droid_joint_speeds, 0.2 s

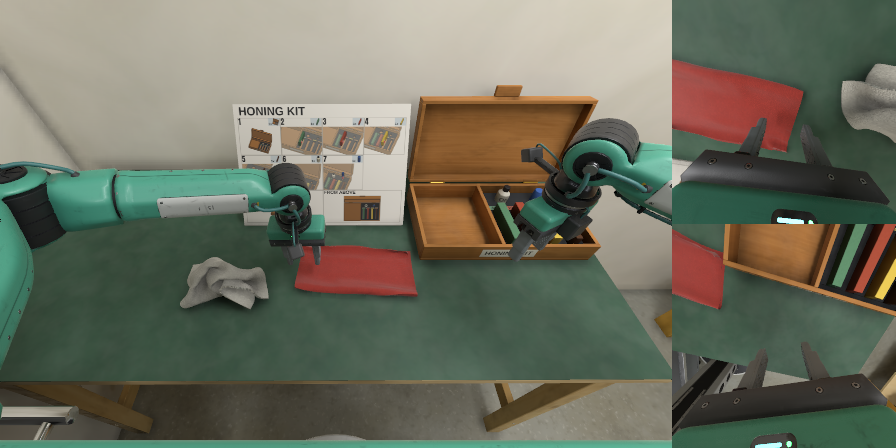R joints 71 69 -72 120 -95 94 24, 479 -351 973, -1 0 -100, 43 -90 0, 50. L joints 79 29 -98 102 -101 76 -108, 541 72 852, -1 -6 -100, 4 100 -6, 50. Torso joints 644. Base. Head 0 48. Camera 133 -1 1433, 66 0 -75, 0 -100 0

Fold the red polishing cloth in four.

[0.00, 0.00, 0.00, 0.01, 0.00, 0.00, 0.00, 0.55, -0.14, -0.08, -0.07, -0.26, -0.08, -0.13, -0.26, 0.54, 0.000, 0.000, 0.000, 0.00, 0.00, 0.00]
